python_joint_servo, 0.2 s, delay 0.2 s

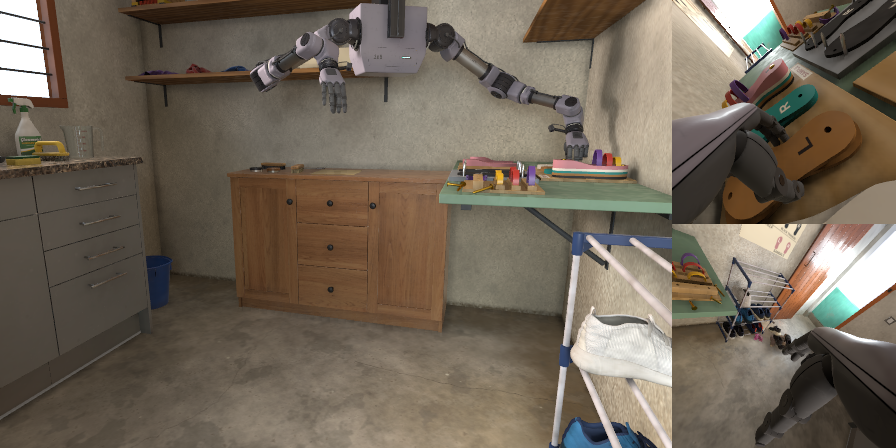R joints 0 59 127 -135 77 -148, 412 -310 1102, 0 0 -100, 100 0 0, 96, tips 15 -12 123, 26 105 124, 5 106 125, -16 106 122, -40 102 103. L joints 1 56 58 97 -57 -73, 379 637 890, 2 -1 -100, -87 50 -2, 58, tips 15 -9 124, 23 -80 126, 5 -84 125, -11 -40 66, -27 -38 59. Torso joints 588. Base. Camera 1883 -654 1049, -95 22 -22, 22 97 0
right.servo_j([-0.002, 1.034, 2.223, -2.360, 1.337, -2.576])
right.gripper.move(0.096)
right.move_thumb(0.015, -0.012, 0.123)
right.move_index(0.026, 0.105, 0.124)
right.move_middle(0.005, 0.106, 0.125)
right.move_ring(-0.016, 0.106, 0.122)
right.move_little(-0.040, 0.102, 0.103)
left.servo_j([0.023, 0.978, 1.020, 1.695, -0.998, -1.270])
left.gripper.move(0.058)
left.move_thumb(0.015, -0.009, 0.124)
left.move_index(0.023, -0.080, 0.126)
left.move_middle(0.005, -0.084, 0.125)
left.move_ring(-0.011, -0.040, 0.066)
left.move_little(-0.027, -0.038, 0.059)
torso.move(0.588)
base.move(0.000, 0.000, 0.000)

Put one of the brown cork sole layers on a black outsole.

right.servo_j([-0.002, 1.032, 2.224, -2.361, 1.338, -2.576])
left.servo_j([-0.008, 1.005, 1.065, 1.713, -0.986, -1.238])
left.gripper.move(0.040)
left.move_thumb(0.017, -0.027, 0.122)
left.move_index(0.023, -0.072, 0.125)
left.move_middle(0.005, -0.074, 0.124)
left.move_ring(-0.011, -0.040, 0.061)
left.move_little(-0.027, -0.038, 0.056)
